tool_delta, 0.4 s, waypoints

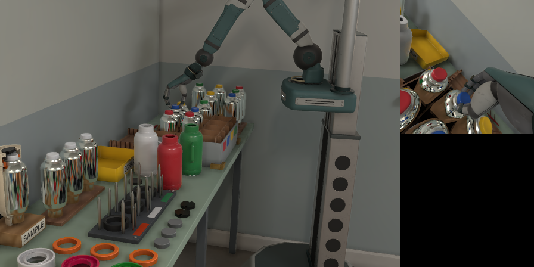R -88 494 2164, -1 100 0, -99 -1 12, 26, tips 14 25 124, 24 66 125, 6 68 125. Base. Camera 689, 1 27 96, 100 -4 0

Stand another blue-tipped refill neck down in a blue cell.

R500500505500500500499t500499500i500501500m500501500 B500500500
